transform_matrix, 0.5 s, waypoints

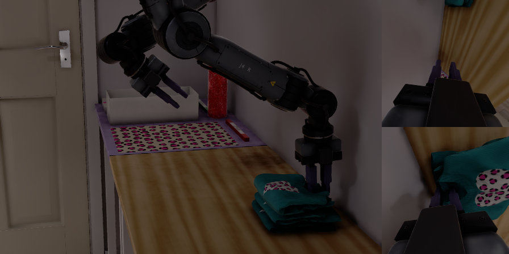R 508 -80 71, 9 1 -100, -99 -14 -9, 22. L 187 125 238, 76 14 -64, -63 -10 -77, 23. Base. Camera 151 -1344 595, 4 96 -28, 100 -4 1
right matrix: 0.143 -0.986 0.085 0.508 -0.990 -0.142 0.013 -0.080 -0.001 -0.086 -0.996 0.071; gripper: 0.022
left matrix: 0.171 -0.632 0.756 0.187 -0.985 -0.104 0.136 0.125 -0.007 -0.768 -0.641 0.238; gripper: 0.023
base: 0.000 0.000 0.000

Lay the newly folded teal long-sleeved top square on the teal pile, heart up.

right matrix: 0.162 -0.980 0.120 0.518 -0.987 -0.161 0.019 -0.079 0.001 -0.121 -0.993 0.088
base: -0.001 0.000 0.000
